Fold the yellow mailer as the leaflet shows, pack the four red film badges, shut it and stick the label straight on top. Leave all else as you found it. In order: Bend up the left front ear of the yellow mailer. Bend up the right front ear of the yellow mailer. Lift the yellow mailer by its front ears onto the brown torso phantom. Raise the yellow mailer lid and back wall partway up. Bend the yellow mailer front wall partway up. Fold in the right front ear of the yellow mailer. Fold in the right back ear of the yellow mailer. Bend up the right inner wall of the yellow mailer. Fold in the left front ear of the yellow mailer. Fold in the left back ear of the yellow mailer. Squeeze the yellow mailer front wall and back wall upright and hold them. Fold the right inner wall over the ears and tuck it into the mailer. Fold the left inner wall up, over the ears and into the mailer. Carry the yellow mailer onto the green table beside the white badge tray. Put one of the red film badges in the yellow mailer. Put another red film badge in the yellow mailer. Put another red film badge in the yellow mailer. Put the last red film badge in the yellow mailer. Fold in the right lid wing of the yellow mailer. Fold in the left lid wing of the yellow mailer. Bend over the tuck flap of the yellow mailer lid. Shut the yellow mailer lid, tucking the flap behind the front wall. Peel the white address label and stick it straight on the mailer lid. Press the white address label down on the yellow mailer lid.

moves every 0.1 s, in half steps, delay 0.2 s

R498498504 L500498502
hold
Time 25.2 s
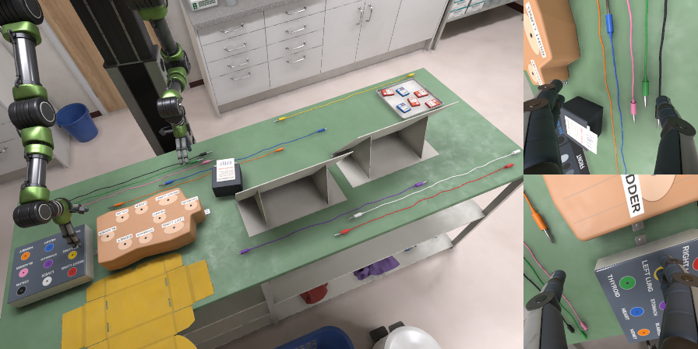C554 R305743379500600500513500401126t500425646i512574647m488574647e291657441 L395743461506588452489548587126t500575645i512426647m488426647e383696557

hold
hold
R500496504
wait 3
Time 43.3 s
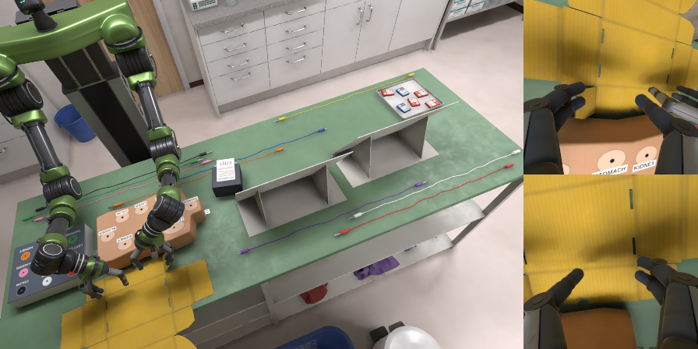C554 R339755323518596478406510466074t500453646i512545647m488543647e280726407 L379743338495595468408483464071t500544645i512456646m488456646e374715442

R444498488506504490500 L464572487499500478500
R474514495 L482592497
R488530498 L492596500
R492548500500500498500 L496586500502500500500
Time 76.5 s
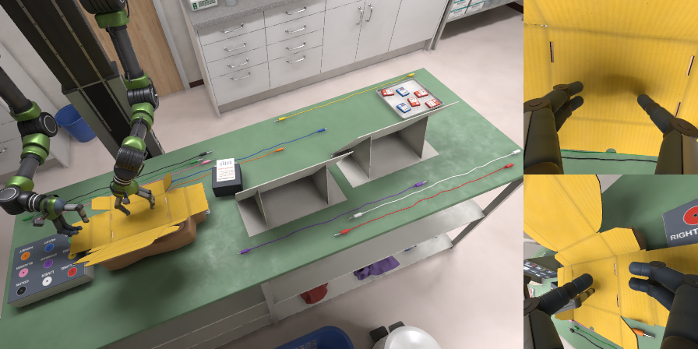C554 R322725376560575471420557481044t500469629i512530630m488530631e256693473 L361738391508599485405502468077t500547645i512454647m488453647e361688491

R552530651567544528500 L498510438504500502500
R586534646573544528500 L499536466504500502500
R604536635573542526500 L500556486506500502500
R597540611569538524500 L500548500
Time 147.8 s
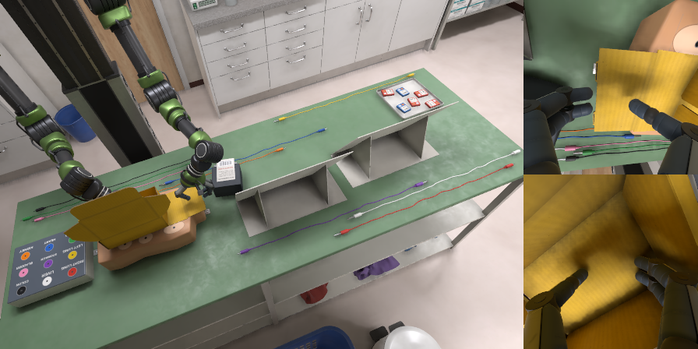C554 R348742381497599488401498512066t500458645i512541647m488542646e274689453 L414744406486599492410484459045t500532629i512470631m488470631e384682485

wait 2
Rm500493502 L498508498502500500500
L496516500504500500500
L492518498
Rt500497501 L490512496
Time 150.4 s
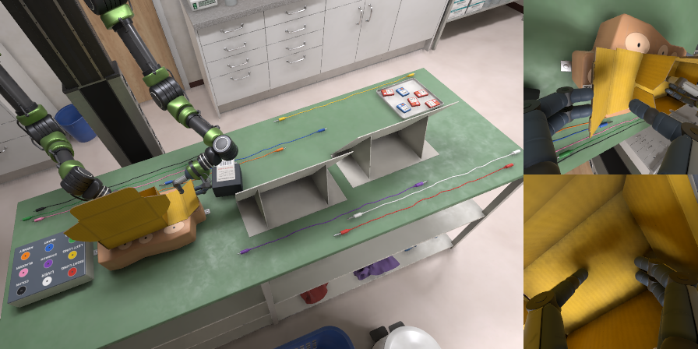C554 R348742381497599487401498512066t500458646i512541647m488542646e274689453 L407731404451582472425444465039t500532629i512476628m488474626e387682486

L449506473494490508500i500494502m500497505
L455510477492492506500i500493502m500492507
L465510483492494504500i500494501m500491505
Rt500498500 L478506491i500496501m500492504
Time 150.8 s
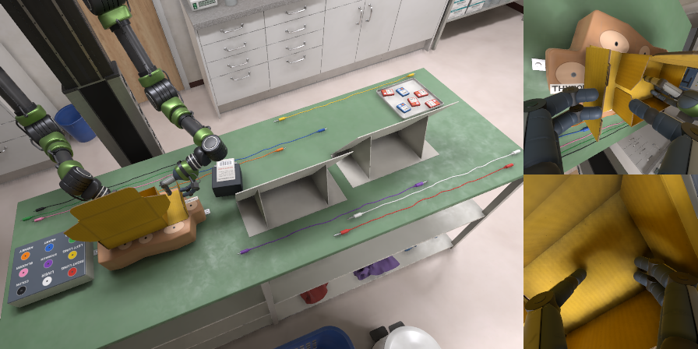C554 R348742381497599488401498512067t500456646i512541647m488540646e274689453 L398729399450580466429440463038t500532629i512475629m488479628e382684489

L490504494m500493502
Rm500491501 Lm500494501
hold
hold
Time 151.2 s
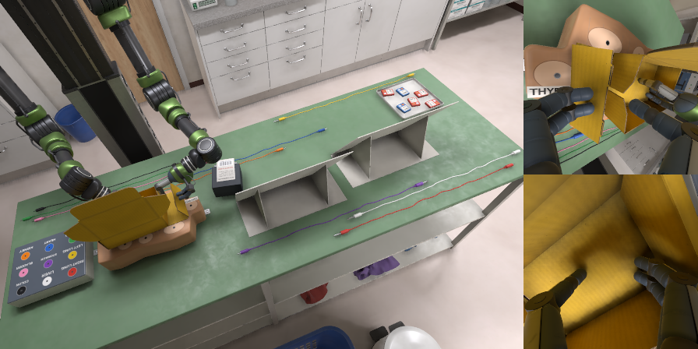C554 R348742381497599488401498512067t500457645i512541647m488541646e274689453 L395730398449578463431438463044t500532629i512470631m488470632e380685490

Rt500498501 Lm500499500
hold
Rt500499501 L506510502t500505505i500494505m500494505
L516526508m500493506
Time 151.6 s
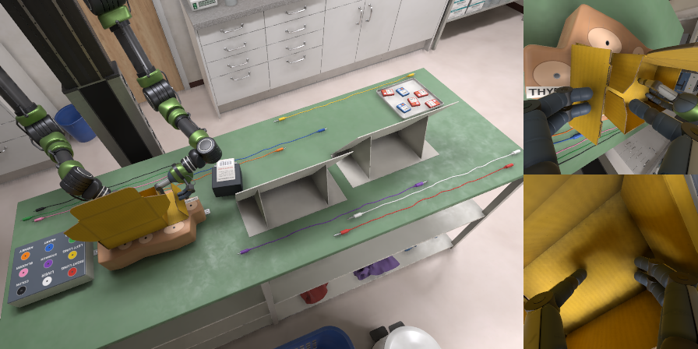C554 R348742381497599488401498512067t500457645i512541647m488541646e274689453 L395730398449578463431438463046t500532629i512470631m488467632e380685490

L520538509t500504504
L518540507m500498503
L506534504500498500500
L494526498498498500500m500502500
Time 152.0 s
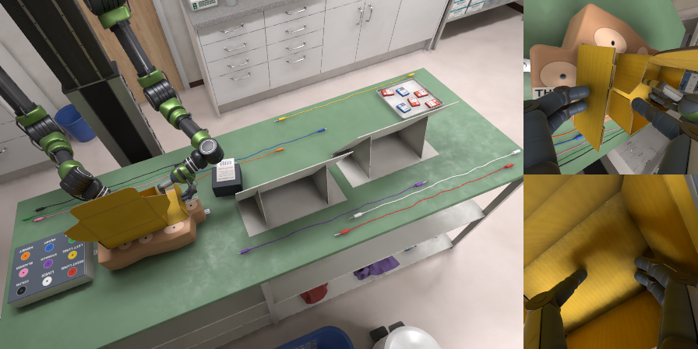C554 R348742381497599487401498512067t500457646i512541647m488541646e274689453 L397734399449578463431438463058t500537634i512464635m488459637e382684489

L486510494494494498500m500503499
L486490494490492498500m500504499
L484470494486488498500m500505499
Rt500498500 L480454495484486496500m500507499
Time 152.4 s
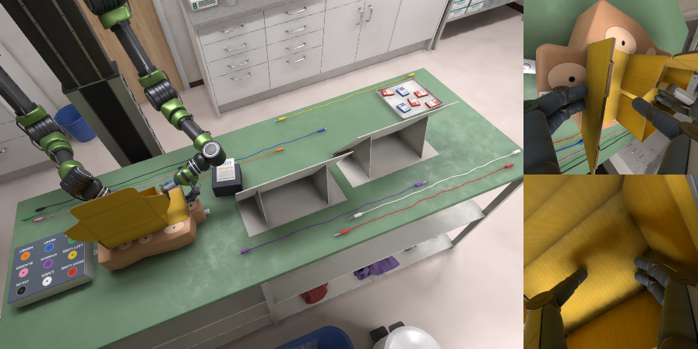C554 R348742381497599487401498512066t500458646i512541647m488542646e274689453 L397737399451578461431438463059t500537634i512463636m488459637e381685491

Rm500489501 L472444493480484495500i500502501m500509499
L460436489478482493500i500501500m500511498
R496528504 L450434483478482495500m500513498
L437440480478482499500m500514498
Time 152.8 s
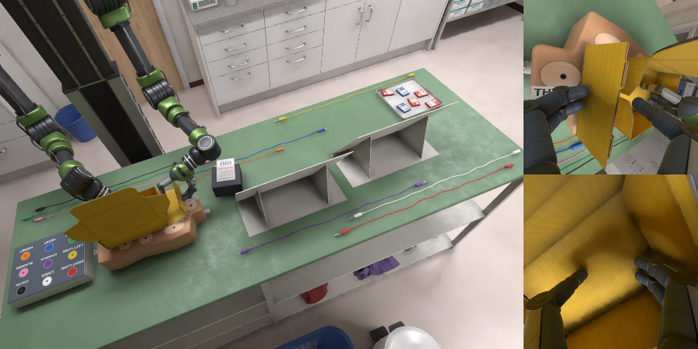C554 R348742381496599487401498512066t500458645i512541647m488542646e274689453 L395729399457575450432437464060t500537634i512464636m488456637e374689498

Rm500488501 L433450474478484509500m500512499
L433464468477488521500m500507500
L441472466481492525500m500504501
Rt500499501 L451480469489498520500m500501501
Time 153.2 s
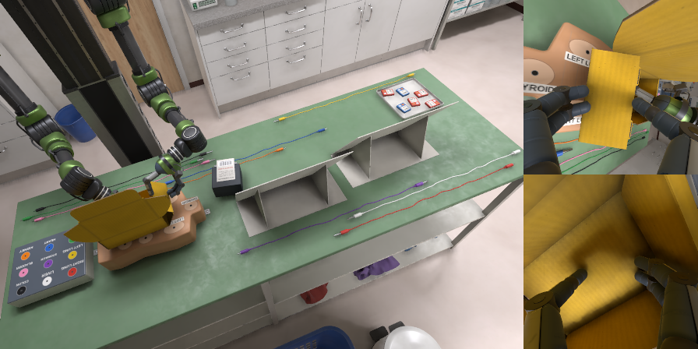C554 R348742381496599488401498512067t500457645i512541647m488541646e274689453 L385720395462569438435433465053t500537635i512464636m488469634e366691505

L463472477500502508500m500498501
Rt500500501 L474456485510508494500m500496501
L486436492517508481500m500495501
L498426500521508473500m500495501
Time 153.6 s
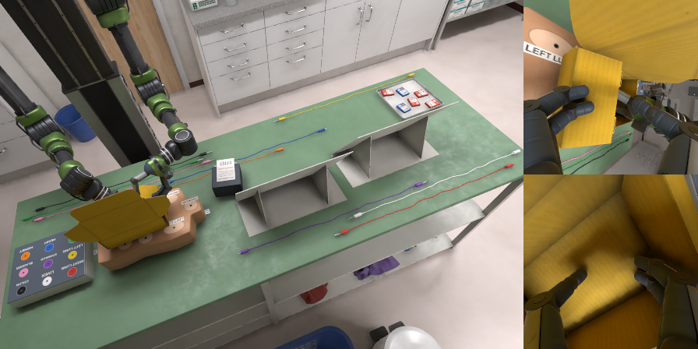C554 R348742381497599488401498512067t500457645i512541647m488541647e274689453 L377715391457562434442425468053t500537635i512464636m488470635e365691505

L526436509519506475500m500496501
L569458520
L609482527506500494500m500498500
L633496532502498500500
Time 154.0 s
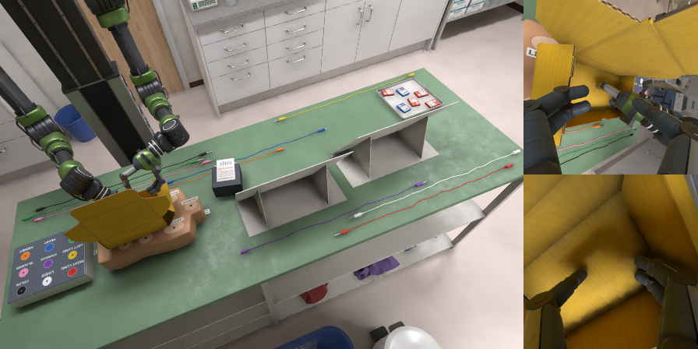C554 R348742381497599488401498512067t500457646i512541647m488541646e274689453 L378704392463573443431437464055t500537635i512464636m488465636e367690501

L637518532498496510500
Rt500500501 L631552530493496526500
L607584525487498538500
L575602518483498542500
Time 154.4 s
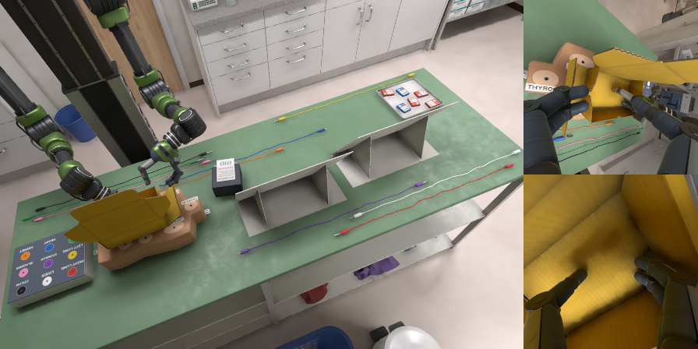C554 R348742381497599488401498512066t500458646i512541647m488541647e274689453 L399704397463573443433436462056t500537635i512464636m488464636e376688498

L538608507485498538500
L506610498487498532500
L490590494493498522500
L488558494
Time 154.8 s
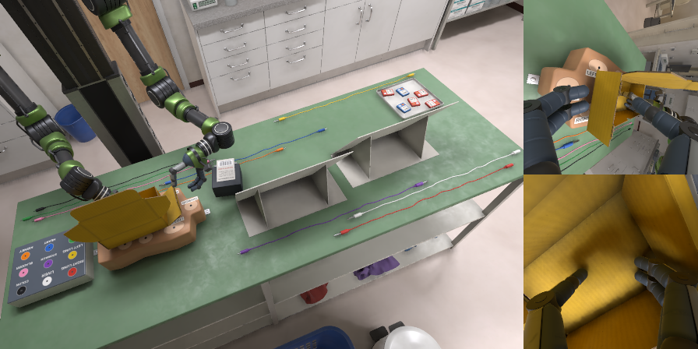C554 R348742381497599487401498512066t500458646i512541647m488542647e274689453 L410720400448557437450420469056t500537635i512464636m488464636e385685494

Rt500499500 L492526496
L496508498500500500500
Rm500488500
hold
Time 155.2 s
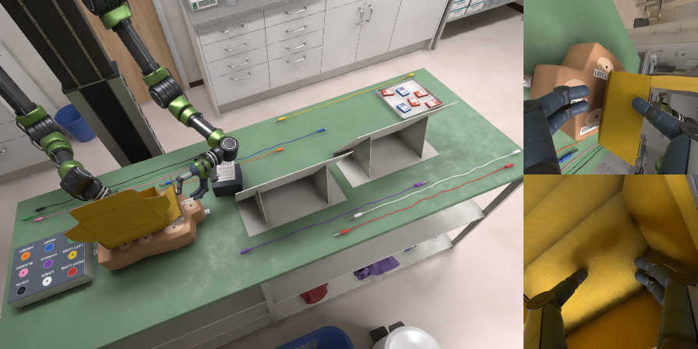C554 R348742381497599488401498512066t500458646i512541647m488542647e274689453 L409729399444551435456415471056t500537635i512464636m488464636e387684493

Rm500488500 L494502496
L459510481
L421516464
Rt500500501 L399514457
Rm500487501 L399504457
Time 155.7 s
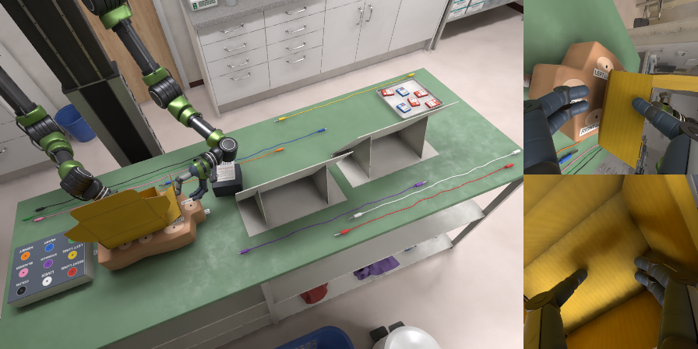C554 R348742381497599487401498512066t500458645i512541647m488542646e274689453 L406729398444552435456415471056t500537635i512464636m488464636e384685493

L413492464
L429480470
L447478477
L461482483t500500501
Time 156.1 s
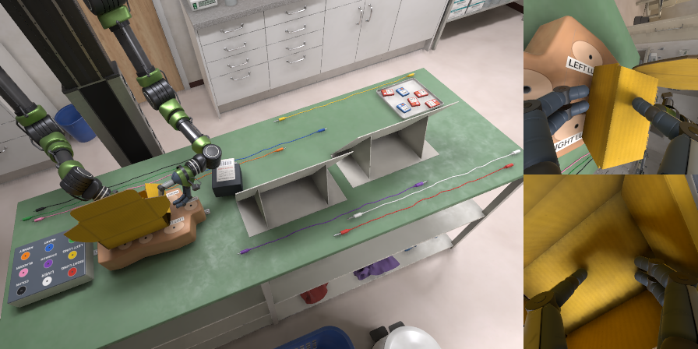C554 R348742381497599488401498512066t500458646i512541647m488541646e274689453 L390730391444552435456415471056t500537634i512464636m488464636e376688495

L478490489
L488494492m500503499
Lm500505499
Rm500486501 Lt500500499m500507499
